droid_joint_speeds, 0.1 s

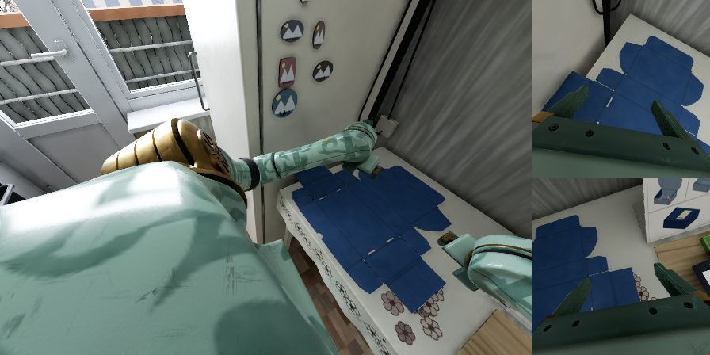R joints 84 10 -93 92 67 -97 115, 568 21 908, 62 3 -78, 4 -100 0, 110. L joints 31 37 -16 110 53 -109 78, 559 367 902, 57 23 -79, 37 -93 0, 110. Torso joints 302. Base. Head 67 48. Camera 111 74 1336, 26 62 -74, 92 -39 0

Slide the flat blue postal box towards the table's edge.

[0.00, 0.04, 0.00, 0.03, -0.01, 0.01, 0.00, 0.00, 0.02, -0.02, -0.02, 0.01, 0.00, -0.05, 0.03, 0.00, 0.000, -0.041, 0.102, 0.13, 0.00, 0.00]
